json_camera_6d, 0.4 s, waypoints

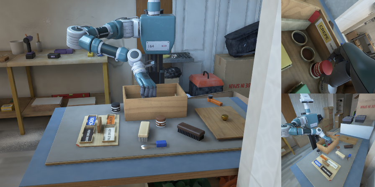R 34 41 1219, -6 98 19, 58 19 -79, 23, tips 15 20 124, 15 70 125, 6 45 63, -10 42 56, -22 42 51. Base. Camera 557, -2 -93 -36
{"arm": {"position": [0.034, 0.041, 1.219], "rotation": [0.812, -0.060, 0.581, 0.581, 0.189, -0.792], "gripper": 0.023, "thumb": [0.015, 0.020, 0.124], "index": [0.015, 0.070, 0.125], "middle": [0.006, 0.045, 0.063], "ring": [-0.010, 0.042, 0.056], "little": [-0.022, 0.042, 0.051]}, "base": [0.000, 0.000, 0.000]}

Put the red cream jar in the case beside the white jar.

{"arm": {"position": [0.036, 0.042, 1.220], "rotation": [0.812, -0.060, 0.581, 0.581, 0.188, -0.792], "gripper": 0.008, "thumb": [0.016, 0.038, 0.120], "index": [0.017, 0.053, 0.121], "middle": [0.007, 0.045, 0.063], "ring": [-0.010, 0.043, 0.056], "little": [-0.022, 0.042, 0.051]}, "base": [0.000, 0.000, 0.000]}
